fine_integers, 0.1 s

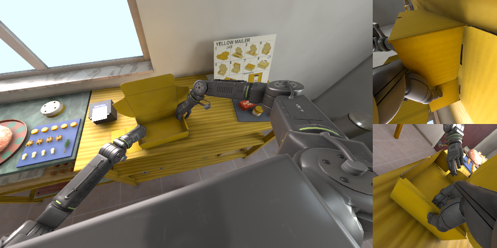R 494 -123 65, -1 1 -100, -8 100 1, 14, tips 13 33 101, 18 59 105, 3 59 105, -11 61 103, -23 63 92. L 511 122 46, 87 0 -49, 0 100 -2, 0, tips 11 -32 104, 20 -43 106, 6 -42 104, -9 -36 47, -18 -35 42. Base. Head -17 58. Camera 119 -20 631, 50 -15 -85, -29 -96 0
49396,-12251,6497,1310,-31336,-109,1390,1340,3268,10083,1758,5886,10493,344,5949,10459,-1057,6052,10268,-2292,6315,9211,51052,12155,4585,-138,20867,-145,0,1055,-3232,10428,1981,-4346,10569,604,-4240,10392,-862,-3609,4686,-1842,-3526,4230,0,0,0,-2956,10129

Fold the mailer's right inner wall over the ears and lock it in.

49401,-12220,6526,1311,-31332,-108,1391,1438,3260,9989,1756,5902,10491,347,5965,10456,-1054,6053,10265,-2299,6321,9210,51102,12228,4207,-134,20961,-113,0,1174,-4938,9790,1792,-3352,10168,475,-3534,10079,-892,-3547,4675,-1810,-3527,4219,-12,-4,4,-2982,10109
